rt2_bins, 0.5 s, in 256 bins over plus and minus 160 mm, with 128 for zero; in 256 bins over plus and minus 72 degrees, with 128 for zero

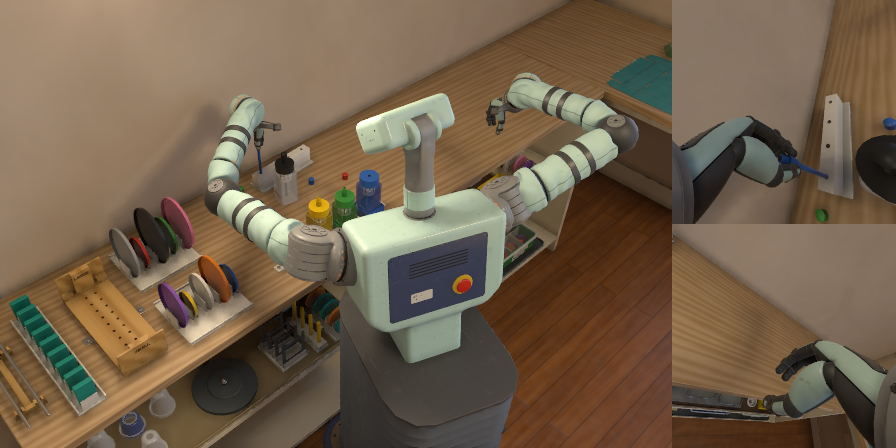R 484 -458 202, 1 0 -100, 99 -13 1, 30, tips 13 18 104, 20 61 105, 6 61 105. L 707 178 155, 0 0 -100, -94 33 0, 8, tips 13 -28 104, 20 -47 105, 5 -49 106. Base. Camera -902 561 1361, 68 -26 -68, -36 -93 0

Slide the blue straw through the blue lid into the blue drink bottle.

0 128 128 128 128 128 128 159 128 128 128 128 128 128 128 128 128 125 123 200 128 128 128 255 128 128 128 128 128 128 128 128 128 128 128 128
